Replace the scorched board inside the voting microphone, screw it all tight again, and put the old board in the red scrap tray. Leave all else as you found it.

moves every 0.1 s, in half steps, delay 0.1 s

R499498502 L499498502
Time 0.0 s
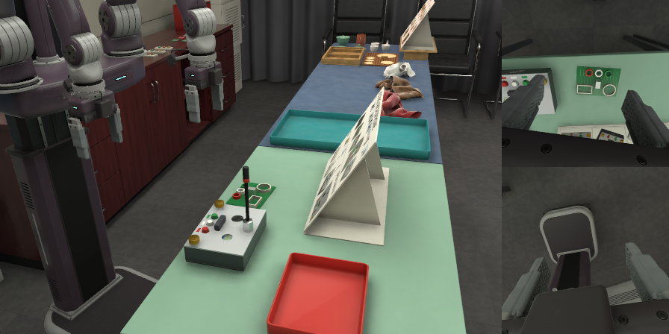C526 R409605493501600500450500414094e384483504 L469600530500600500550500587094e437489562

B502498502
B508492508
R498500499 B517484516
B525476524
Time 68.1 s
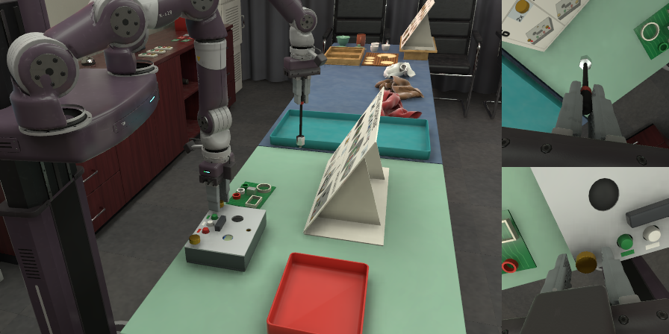C526 R476647495499600500439499421040e469521490 L534606568500600500405500468013e482502556

R497500497500630500500
R498498499501612498500
R496498498498568499500
R496498498498524499500
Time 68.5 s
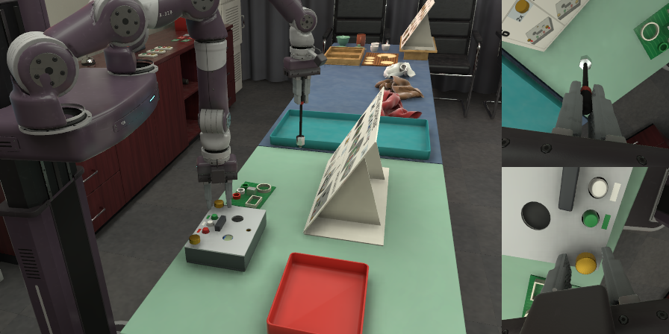C526 R476648495499600500400499503040e469521490 L534606568500600500405500468013e482502556

hold
hold
hold
hold
R496498498502498501460
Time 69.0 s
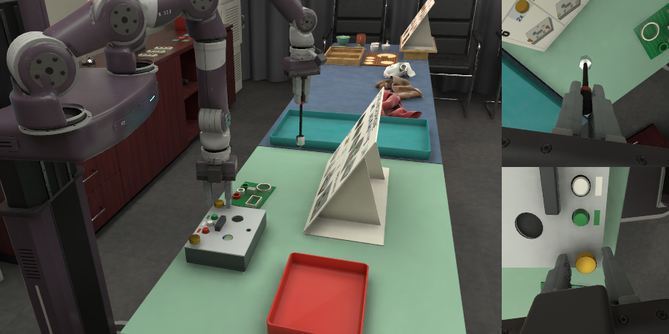C526 R476648495499600499400499508040e469521490 L534606568500600500405500468013e482502556

R494498498502490501500
R494498498500450500500
R494498498501406498500
R494498498503386499500
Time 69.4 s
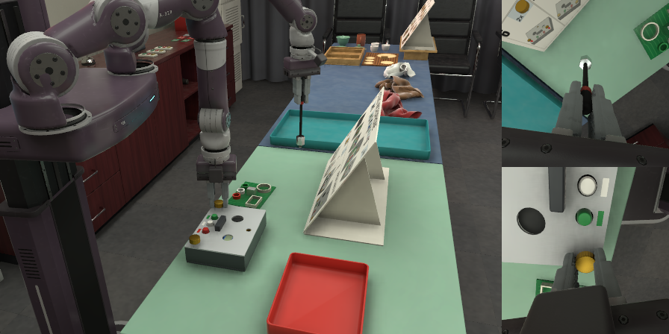C526 R475648495499600499402499482023e469521490 L534606568500600500405500468013e482502556

R494498498502382501500
R494498498502380501500
R494498498502382501500
R493498497502382501500
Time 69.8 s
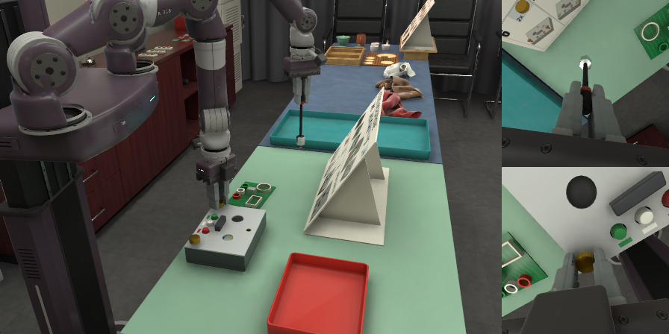C526 R476647495499600499453499412023e469521490 L534606568500600500405500468013e482502556

R493498497504382502500
R493498497504382502500
R493500497504382502500
R493500497504382502500
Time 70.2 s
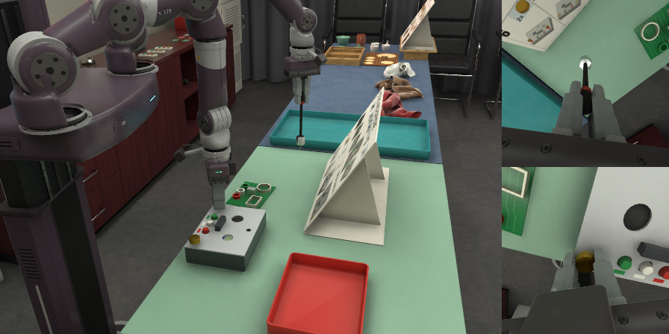C526 R476647495499600499539500408023e469521490 L534606568500600500405500468013e482502556

R493500497504382502500
R493500497504382502500
R493500497503382503500
R493500495503382503500
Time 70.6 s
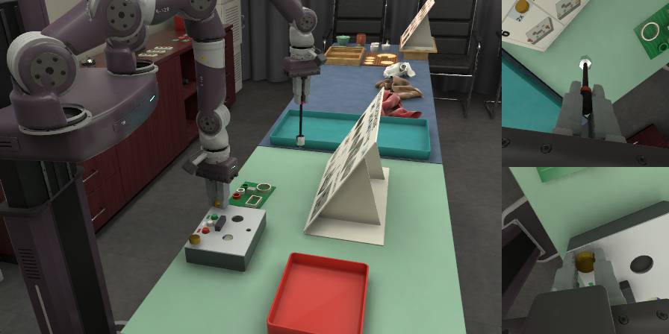C526 R476647495500600500596500473023e468521490 L534606568500600500405500468013e482502556

R493500495501382503500
R492500494501382503500
R492500494501382503500
R492500494501382503500
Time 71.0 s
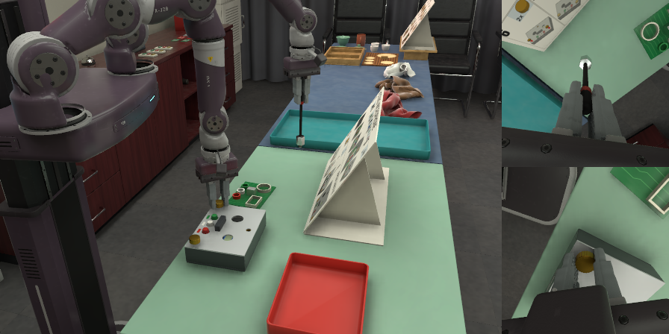C526 R476647496500600500581500559023e468521490 L534606568500600500405500468013e482502556

R492500494501382503500
R492500494501382503500e492504492 Le502500501
R492500494501392503500
R493500495501432503500
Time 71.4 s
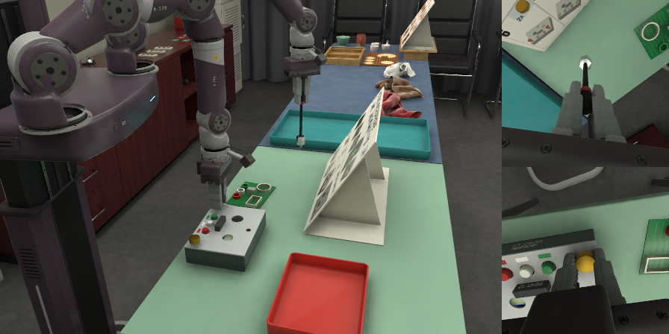C526 R476647496500600500506500600023e467521489 L534606568500600500405500468013e482502556

R494500493501476503500
hold
hold
R496500494501502503517
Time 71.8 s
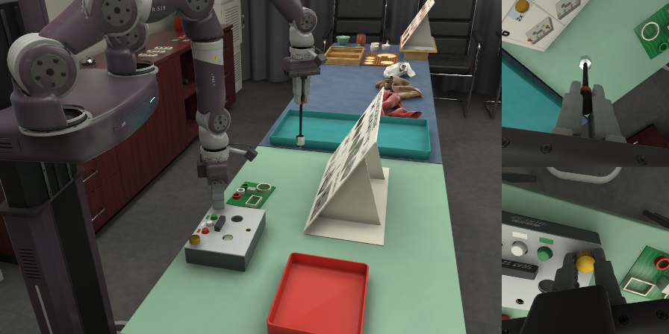C526 R475647496500600500485500599023e467521489 L534606568500600500405500468013e482501556

hold
hold
R498498499
R497498501500510500500
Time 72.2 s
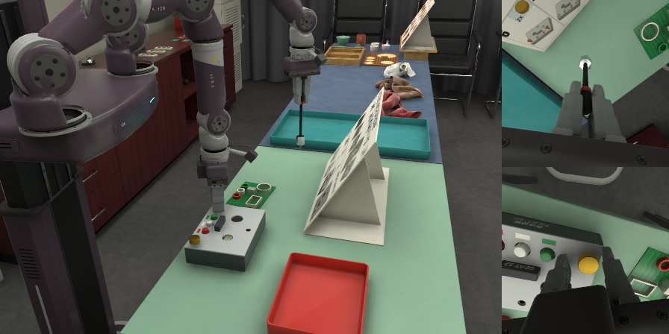C526 R475648495499600500485500599040e467521489 L534606567500600500405500468013e482502556

R498498499500552500500
R496498498498594499500
R496498498498614499500
R498500499498618499500
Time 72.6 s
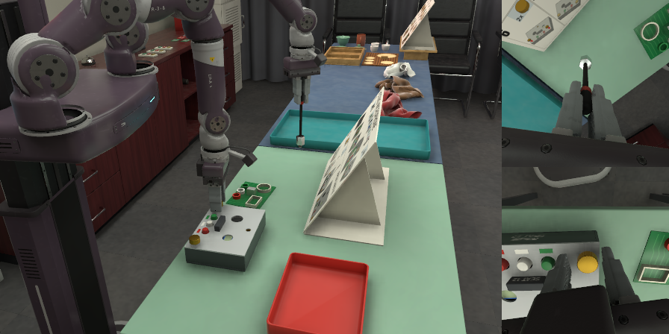C526 R475647495499600500532500595040e468521489 L534606568500600500405500468013e482502556

R496500498496620498500
R496498498496618498500
R496498498498618499500
R498500499498618499500
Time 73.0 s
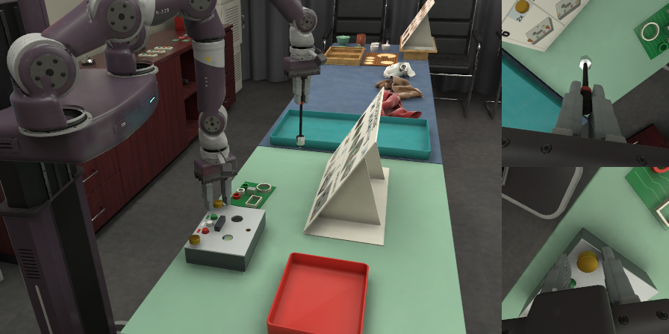C526 R475647495499600500594501533040e468520490 L534606568500600500405500468013e482502556

R498500499498618499500
R497500497500618500500
R498498499500618500500
R496498498498616499500
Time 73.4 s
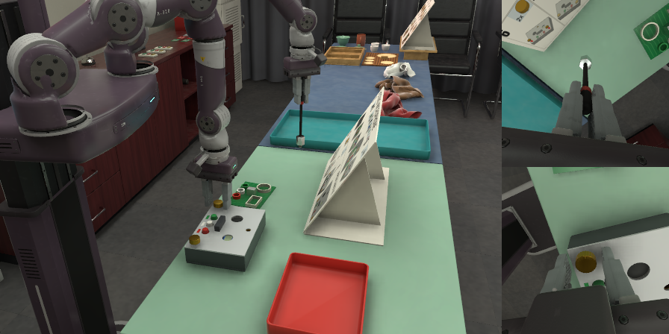C526 R475648495499600500585501447040e468521490 L534606568500600500405500468013e482502556

R496498498498618499500
R496500498500618500500
R498500499500618500500
R499498497498618499500
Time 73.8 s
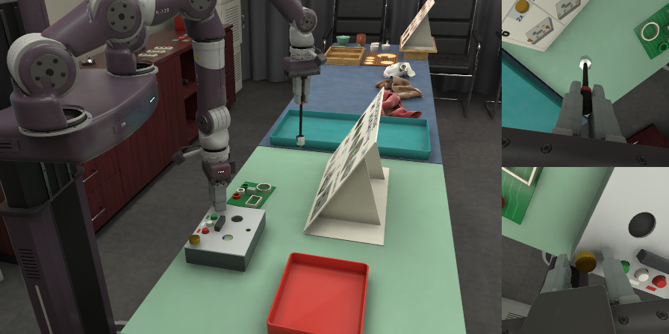C526 R475648495499600500511500401040e468521490 L534606568500600500405500468013e482502556

R497498497497618501500
R498498499500618500500
R498500499500616500500
R498498499498616499500
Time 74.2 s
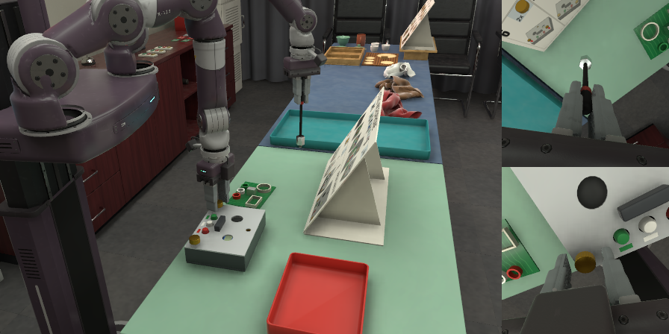C526 R475647495499600500429499429040e469521490 L534606568500600500405500468013e482502556

R498498499498618499500
R497500497500610500500
R497500497500568500500
R497498497500524500500
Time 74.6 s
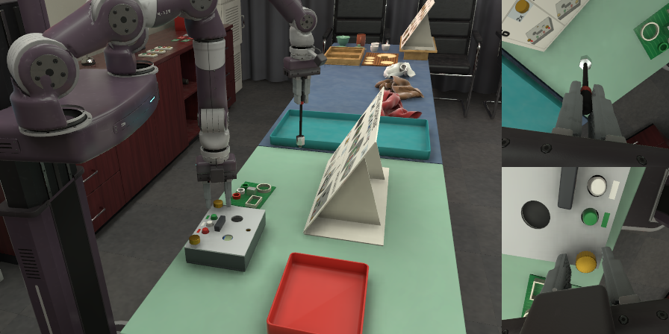C526 R475648495499600500400499504040e469521490 L534606568500600500405500468013e482502556

R496498498
hold
hold
hold
hold
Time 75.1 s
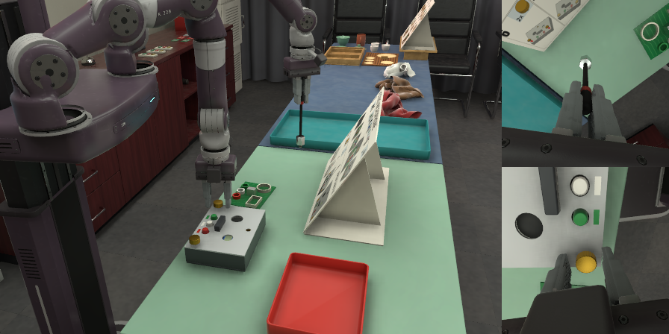C526 R475647495499600500400499508040e469520490 L534606568500600500405500468013e482502556

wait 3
R495500496500500500460
R493500497500492500500
R494498498501450498500
R494498498503404499500
